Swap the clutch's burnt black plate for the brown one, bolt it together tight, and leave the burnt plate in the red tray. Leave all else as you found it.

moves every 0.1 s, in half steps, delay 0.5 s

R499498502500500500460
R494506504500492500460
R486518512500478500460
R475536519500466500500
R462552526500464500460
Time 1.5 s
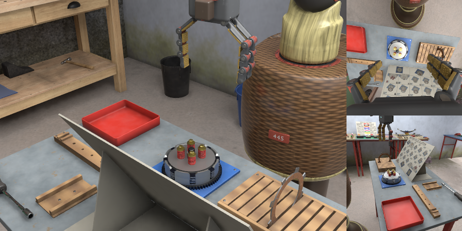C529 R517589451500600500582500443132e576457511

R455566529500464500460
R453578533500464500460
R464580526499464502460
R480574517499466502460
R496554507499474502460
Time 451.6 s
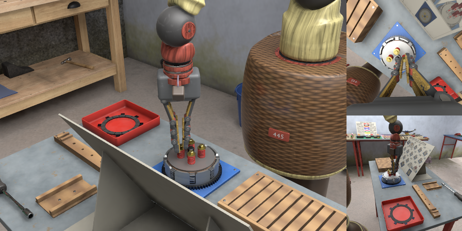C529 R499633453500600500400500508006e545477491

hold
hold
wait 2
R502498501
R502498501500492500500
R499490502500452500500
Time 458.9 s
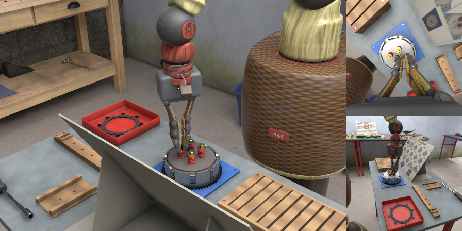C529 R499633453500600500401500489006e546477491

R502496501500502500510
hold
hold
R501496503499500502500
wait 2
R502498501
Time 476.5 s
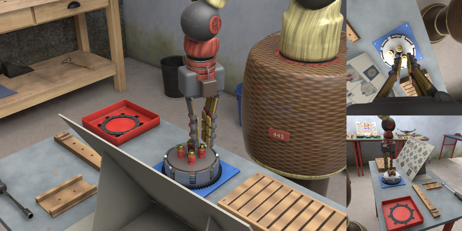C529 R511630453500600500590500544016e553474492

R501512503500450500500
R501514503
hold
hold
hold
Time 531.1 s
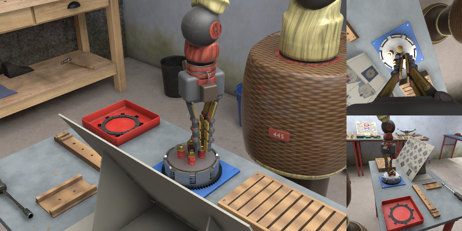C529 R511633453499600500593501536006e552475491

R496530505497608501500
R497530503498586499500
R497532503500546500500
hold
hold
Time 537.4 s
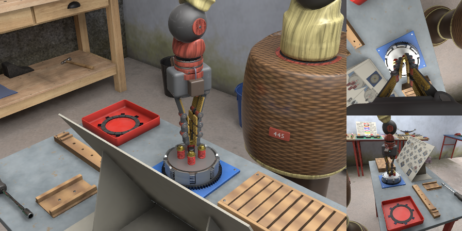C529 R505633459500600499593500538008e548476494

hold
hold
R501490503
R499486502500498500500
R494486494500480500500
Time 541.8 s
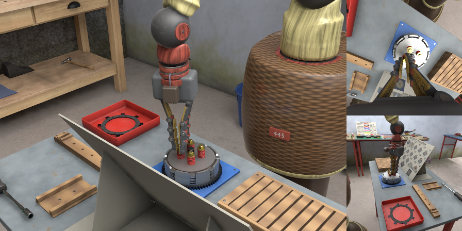C529 R498633453503600499596497473008e543479490

R501492503
R501492503
hold
hold
hold
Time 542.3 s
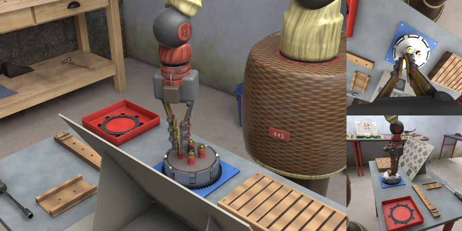C529 R498633453501600500596499473008e544478490

hold
hold
R501492503
R502486501500504500500
R511486493500522500500
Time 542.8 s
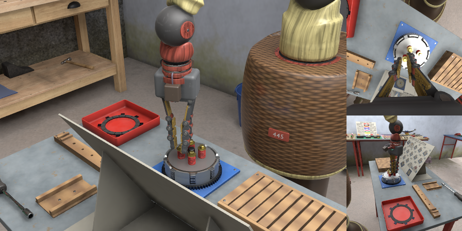C529 R498633453500600499596500472016e545477491

R520494485502542501500
R526498477502554501500
R528498473500556500500
R524496478498556499500
R516498489500552500500
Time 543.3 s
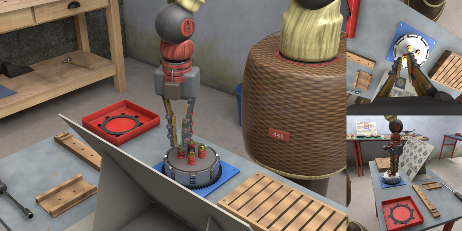C529 R498631453500600499595500469016e546476491

R508506496500534500500
R502514501
R499512502
hold
hold
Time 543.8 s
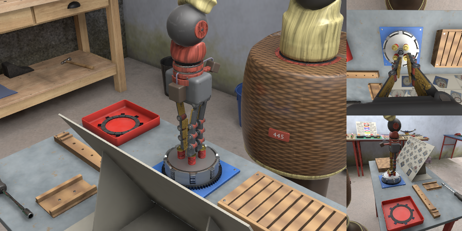C529 R504631447500600500570500429016e549476489

R501500503500500500484
hold
hold
hold
hold
hold
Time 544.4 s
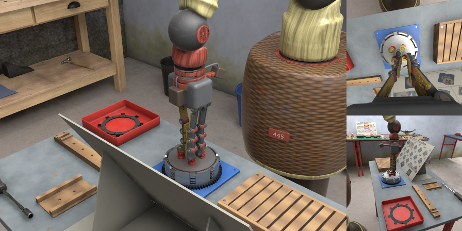C529 R505633447500600500563500422016e548477487

hold
hold
hold
hold
R501500503
R501514504502500501500
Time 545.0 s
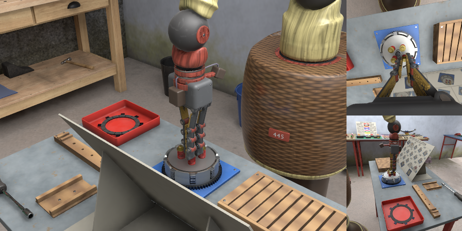C529 R505633447500600500563500422010e548477487

R501528504506508500500
R500530506506546500500
R502530507504590501500
R501530509501614503500
R501530509501612504500
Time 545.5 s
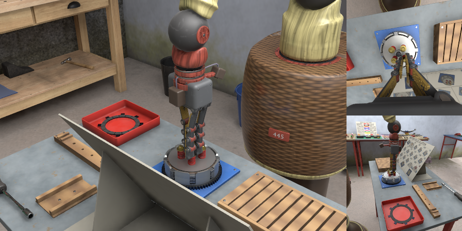C529 R505633447500600500563500422006e548477487

R502530507501574503500
R502530507502532501500
hold
R501530509
R501528509500502500510
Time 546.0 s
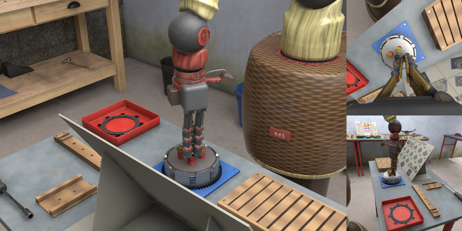C529 R505633447500600503517502401006e547479486

R501514509498502499508
R502500507494502498500
R502494507
R501492504
hold
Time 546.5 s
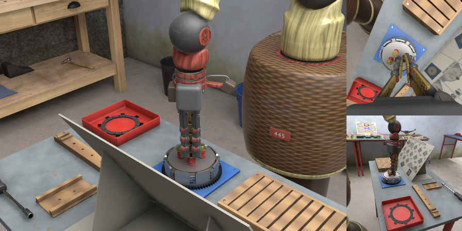C529 R505633447500600502485502401008e548479486

R499494502
hold
hold
hold
hold
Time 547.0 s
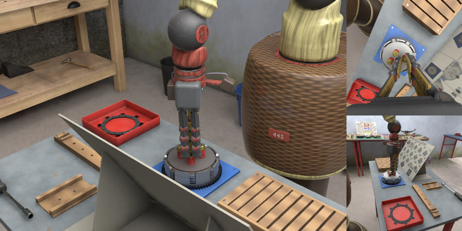C529 R505633447501600500484500401015e548477488

R501484503500500500506
R501470503
R502454501
R505446504500494500500
R510430514500466500500
R520422530500434500500
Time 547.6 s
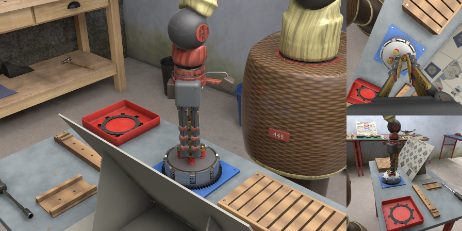C529 R505632447500600500484500401016e549477488

R532428550500416500500
R542440564500412500500
R544454565500412500500
R538462557501418498500
R527474540503448499500
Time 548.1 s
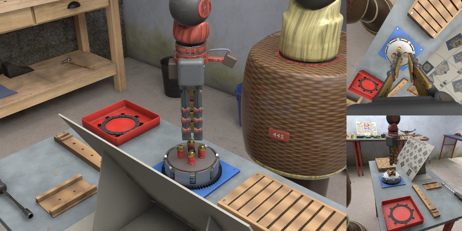C529 R506621448500600500493500400022e555471494

R517482525503480499500
R508492513
hold
hold
R501496503500500500500
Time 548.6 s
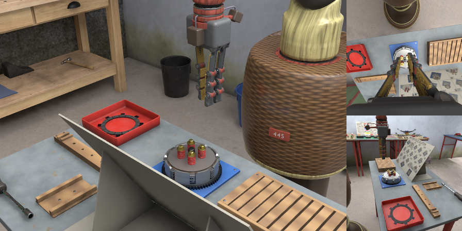C529 R516606463500600499568499426022e570461509

R501496503
hold
hold
hold
hold
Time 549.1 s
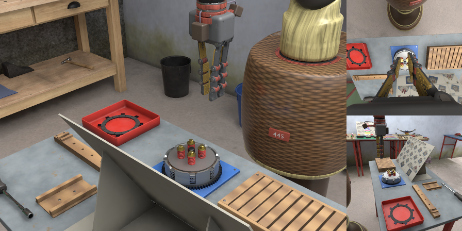C529 R517605465500600500570500429022e573460512

hold
hold
hold
hold
hold
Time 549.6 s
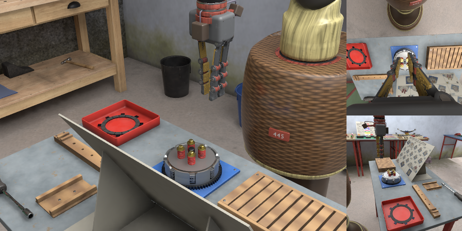C529 R517604465500600500570500429022e573460512

hold
hold
hold
hold
hold
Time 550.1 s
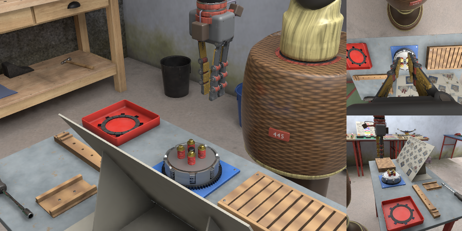C529 R517604465500600500570500429022e573460512

done
